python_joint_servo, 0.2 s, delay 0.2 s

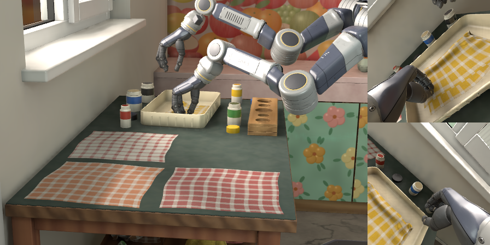R joints -31 73 47 55 -39 -76 -15, 698 -79 917, 1 0 -100, 99 11 1, 20, tips 15 29 124, 21 65 126, 4 65 125, -13 64 122, -28 67 109. L joints 28 59 -68 77 36 -69 30, 622 114 801, 0 0 -100, -98 19 0, 0, tips 15 -42 124, 21 -53 125, 4 -50 125, -13 -51 122, -28 -53 109. Torso joints 478. Base. Camera 395 1940 1278, 12 -96 -26, -99 -13 0
right.servo_j([-0.547, 1.279, 0.813, 0.968, -0.684, -1.323, -0.258])
right.gripper.move(0.020)
right.move_thumb(0.015, 0.029, 0.124)
right.move_index(0.021, 0.065, 0.126)
right.move_middle(0.004, 0.065, 0.125)
right.move_ring(-0.013, 0.064, 0.122)
right.move_little(-0.028, 0.067, 0.109)
left.servo_j([0.490, 1.026, -1.179, 1.352, 0.624, -1.207, 0.518])
left.gripper.move(0.000)
left.move_thumb(0.015, -0.042, 0.124)
left.move_index(0.021, -0.053, 0.125)
left.move_middle(0.004, -0.050, 0.125)
left.move_ring(-0.013, -0.051, 0.122)
left.move_little(-0.028, -0.053, 0.109)
torso.move(0.478)
base.move(0.000, 0.000, 0.000)

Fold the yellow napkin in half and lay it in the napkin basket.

right.gripper.move(0.021)
right.move_index(0.021, 0.064, 0.126)
right.move_ring(-0.012, 0.064, 0.122)
right.move_little(-0.027, 0.067, 0.109)
left.servo_j([0.504, 1.007, -1.189, 1.392, 0.605, -1.223, 0.536])
left.move_thumb(0.015, -0.045, 0.123)
left.move_index(0.021, -0.051, 0.124)
left.move_middle(0.004, -0.049, 0.124)
left.move_ring(-0.013, -0.049, 0.122)
left.move_little(-0.028, -0.052, 0.109)
